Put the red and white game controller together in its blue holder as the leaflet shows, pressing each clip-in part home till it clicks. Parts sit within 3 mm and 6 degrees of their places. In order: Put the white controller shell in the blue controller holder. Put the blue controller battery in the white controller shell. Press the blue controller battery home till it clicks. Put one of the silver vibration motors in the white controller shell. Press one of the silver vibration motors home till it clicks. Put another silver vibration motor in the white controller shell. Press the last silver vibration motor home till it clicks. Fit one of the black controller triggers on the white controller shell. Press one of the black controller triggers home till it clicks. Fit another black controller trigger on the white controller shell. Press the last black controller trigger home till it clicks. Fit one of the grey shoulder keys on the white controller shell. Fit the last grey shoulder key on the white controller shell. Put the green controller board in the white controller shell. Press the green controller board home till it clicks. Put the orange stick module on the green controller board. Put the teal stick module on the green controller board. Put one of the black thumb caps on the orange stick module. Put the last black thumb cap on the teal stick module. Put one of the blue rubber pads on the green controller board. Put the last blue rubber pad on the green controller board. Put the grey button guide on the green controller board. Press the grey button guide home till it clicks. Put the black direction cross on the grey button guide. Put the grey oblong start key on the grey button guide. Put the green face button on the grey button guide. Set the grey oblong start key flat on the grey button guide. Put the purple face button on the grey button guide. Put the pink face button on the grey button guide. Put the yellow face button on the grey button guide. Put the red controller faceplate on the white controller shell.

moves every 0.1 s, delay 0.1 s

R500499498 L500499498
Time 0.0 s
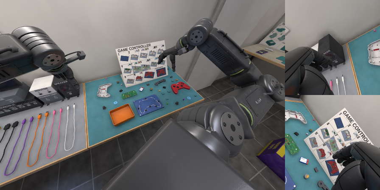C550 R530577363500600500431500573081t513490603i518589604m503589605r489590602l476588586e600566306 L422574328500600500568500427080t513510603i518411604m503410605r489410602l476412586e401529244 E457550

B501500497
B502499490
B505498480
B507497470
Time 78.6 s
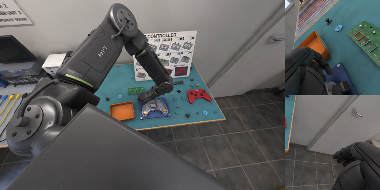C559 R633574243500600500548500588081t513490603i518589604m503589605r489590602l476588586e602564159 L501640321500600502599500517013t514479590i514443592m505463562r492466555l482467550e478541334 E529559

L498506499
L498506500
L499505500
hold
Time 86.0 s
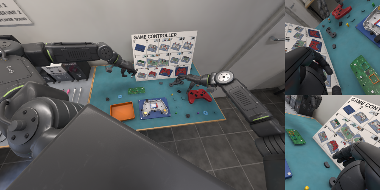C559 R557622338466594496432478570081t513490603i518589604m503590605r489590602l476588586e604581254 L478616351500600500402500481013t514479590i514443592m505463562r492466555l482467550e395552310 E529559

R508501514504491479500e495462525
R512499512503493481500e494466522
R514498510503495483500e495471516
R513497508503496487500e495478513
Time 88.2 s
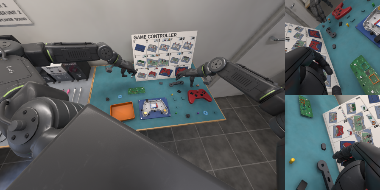C559 R564623345500600500419500559081t513490603i517589604m503585605r489588602l476588586e602565263 L478616351500600500402500481013t514479590i514443592m505463562r492466555l482467550e395552310 E529559

Ri496500500m502457461r502450465l506448486
Rm501474464r502467455l505456464
Rm501492482r501490469l503479463
Rm500498494r501499486l500497477
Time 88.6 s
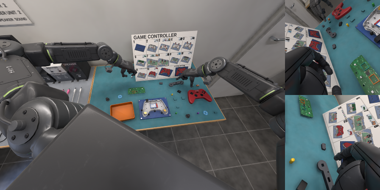C559 R564623345500600500419500559060t513490603i513588604m505537567r491534564l482532565e602565263 L478616351500600500402500481013t514479590i514443592m505463562r492466555l482467550e395552310 E529559

Rm500500497r500500496l500501492
R500500498t500503501i500497501m500500497l500501497
R500505498t500508501i500492499r500500499
R500512498t500511497i500488493
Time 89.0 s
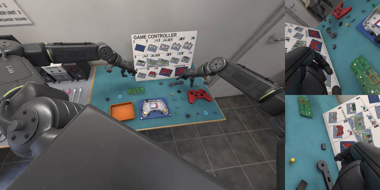C559 R564623345500600500419500559058t513491604i513586605m505537563r492534556l482533551e602565263 L478616351500600500402500481013t514479590i514443592m505463562r492466555l482467550e395552310 E529559

R501523499t500511493i500488489
R501532499t500511487i500490487
R501536499500501499500t500511489i501490493
R501533498t500512493i501490497
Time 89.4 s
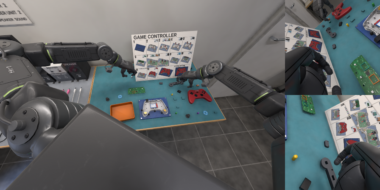C559 R564631345500600500419500559034t513506595i513569593m505537562r492534556l482533550e600570263 L478616351500600500402500481013t514479590i514443592m505463562r492466555l482467550e395552310 E529559

R500524498t501510497i501495499
R500516498t501506499i501495500
R500508499
Ri500497500
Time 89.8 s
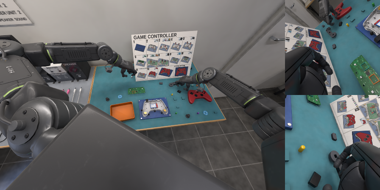C559 R564639345500600500419500559019t514517591i514561592m505537562r492534556l482533550e598574263 L478616351500600500402500481013t514479590i514443592m505463562r492466555l482467550e394552310 E529559

hold
Rt500501500
Rt500504499i501495498m500500499r500500499l501500499
Rt500502500i500499500m500499500 Li500499500
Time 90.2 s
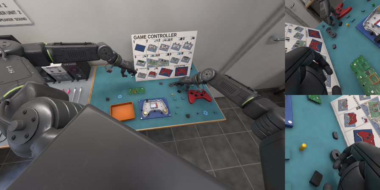C559 R564639345500600500420500559016t514519590i514558591m505537562r492534556l482533550e598574264 L478616351500600500402500481013t514479590i514443592m505463562r492466555l482467550e395552310 E529559

R503498495t500504499i500496499m500500499e503496499 L504499498500499500500t500501500
R506496490500502500500t500500501i499502501m500500501 L511499498500497500500
R513492480500505500500r500500501 L524500497500494500500
R521487468500508501500 L539500495500489500500e522496525
